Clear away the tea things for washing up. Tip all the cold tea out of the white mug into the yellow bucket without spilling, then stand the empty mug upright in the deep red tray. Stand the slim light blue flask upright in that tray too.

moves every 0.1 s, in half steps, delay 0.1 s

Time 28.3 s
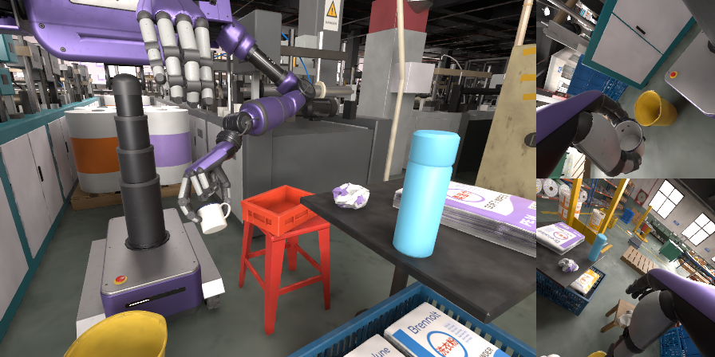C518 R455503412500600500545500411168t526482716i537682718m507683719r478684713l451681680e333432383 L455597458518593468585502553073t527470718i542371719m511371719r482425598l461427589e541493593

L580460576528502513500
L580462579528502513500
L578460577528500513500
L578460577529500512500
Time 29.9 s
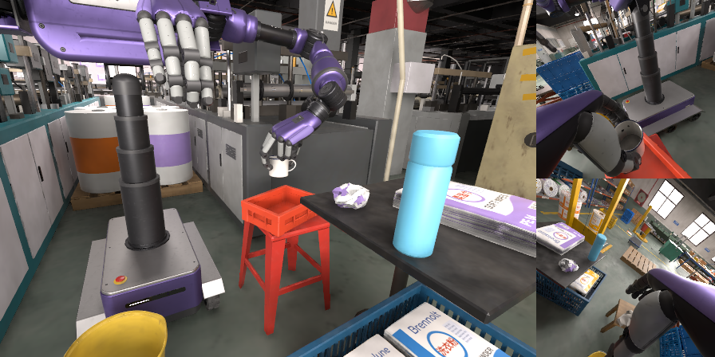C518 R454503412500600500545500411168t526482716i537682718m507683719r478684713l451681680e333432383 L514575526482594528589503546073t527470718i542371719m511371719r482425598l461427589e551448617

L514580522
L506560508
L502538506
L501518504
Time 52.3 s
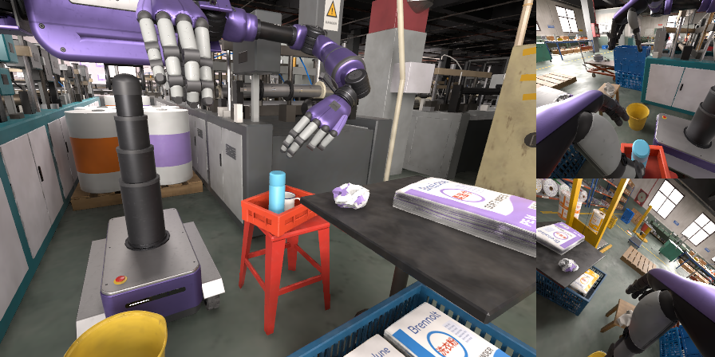C518 R455503412500600500545500411168t526482716i537682718m507683719r478684713l451681680e333432383 L525550503448582522539500592116t526489717i542347719m511347719r483430616l463432604e551439621

hold
hold
hold
hold
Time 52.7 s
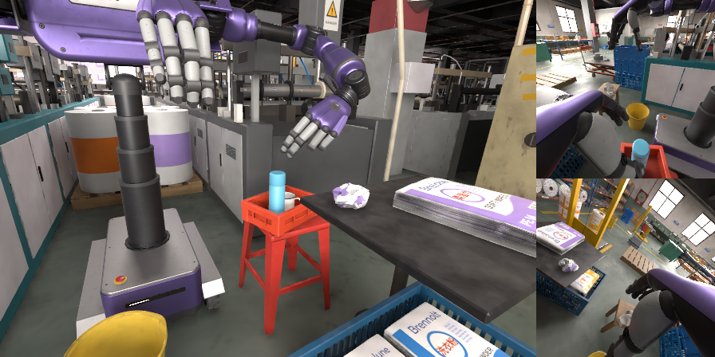C518 R455503412500600500545500411168t526482716i537682718m507683719r478684713l451681680e333432383 L525551503448582522539500592116t526489717i542347719m511347719r483430616l463432604e551440621

hold
hold
hold
hold
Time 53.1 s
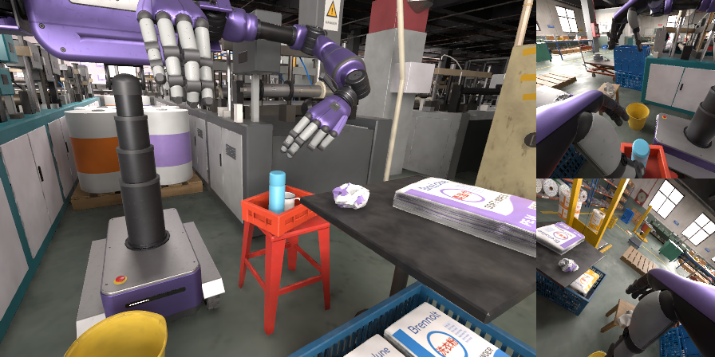C518 R455503412500600500545500411168t526482716i537682718m507683719r478684713l451681680e333432383 L525551503448582522539500592116t526489717i542347719m511347719r483430616l463432604e551440621

hold
hold
hold
hold
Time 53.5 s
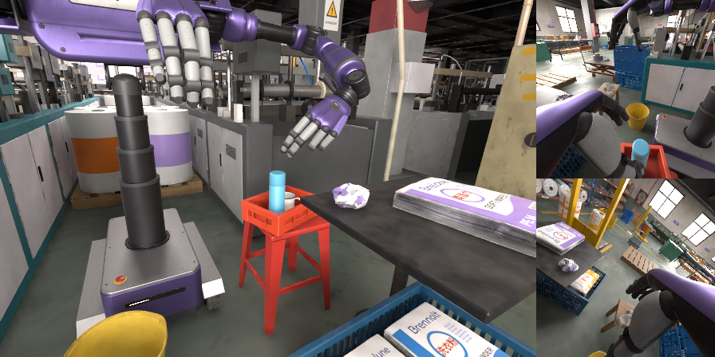C518 R455503412500600500545500411168t526482716i537682718m507683719r478684713l451681680e333432383 L525551503448582522539500592116t526489717i542347719m511347719r483430616l463432604e551440621

hold
hold
hold
hold
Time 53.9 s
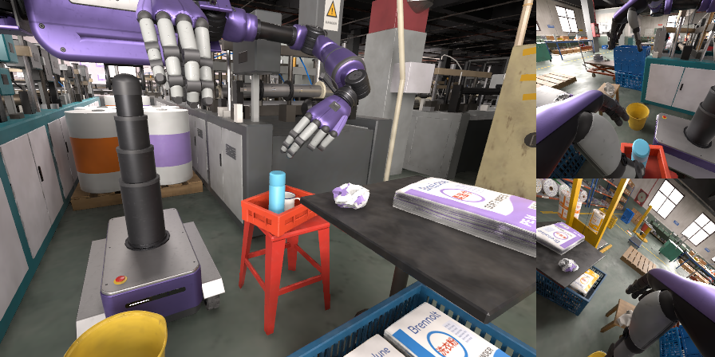C518 R455503412500600500545500411168t526482716i537682718m507683719r478684713l451681680e333432383 L525551503448582522539500592116t526489717i542347719m511347719r483430616l463432604e551440621

done
